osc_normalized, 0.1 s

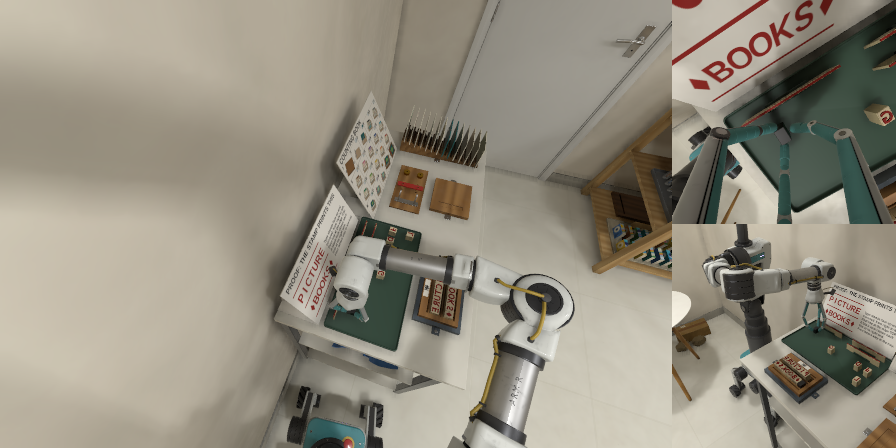R 460 19 31, 6 -1 -100, 35 -93 4, 26, tips 0 -19 200, 15 9 200, -18 12 200. Camera 188 9 935, 53 11 -84, 20 -98 0

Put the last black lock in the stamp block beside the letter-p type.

[0.000, 0.000, 0.000, 0.000, 0.000, 0.000, 0.88, 0.000, 0.008, -0.005, -0.018, -0.010, -0.006, 0.013, -0.011, -0.010]
